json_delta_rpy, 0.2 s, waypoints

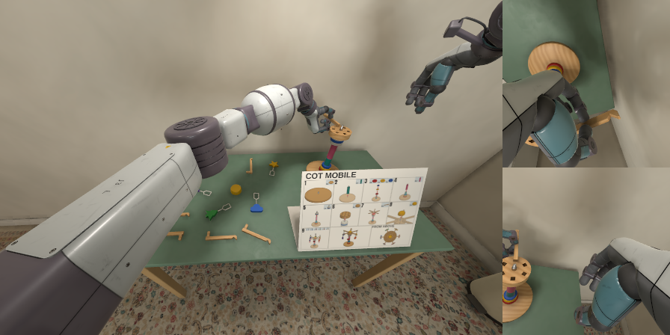R 726 -548 431, 0 1 -100, 91 -42 0, 38, tips 21 29 153, 34 87 154, 9 87 154. L 925 -408 274, 27 -96 -7, 12 -3 99, 0, tips 26 -44 133, 29 -70 135, 9 -55 79. Base. Head -2 43. Camera 228 -3 645, 73 -3 -69, -4 -100 0

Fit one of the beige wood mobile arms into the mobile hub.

{"right": {"position": {"x": -0.4, "y": -0.2, "z": 0.0}, "thumb": {"thumb_x": 0.1, "thumb_y": 0.0, "thumb_z": 0.0}, "middle": {"middle_x": 0.7, "middle_y": -0.1, "middle_z": -0.2}}, "left": {"position": {"x": -1.0, "y": 0.1, "z": -2.3}, "thumb": {"thumb_x": 2.3, "thumb_y": -13.0, "thumb_z": -6.1}, "index": {"index_x": 0.7, "index_y": 12.6, "index_z": -7.3}, "middle": {"middle_x": 0.0, "middle_y": 0.0, "middle_z": -0.1}}}
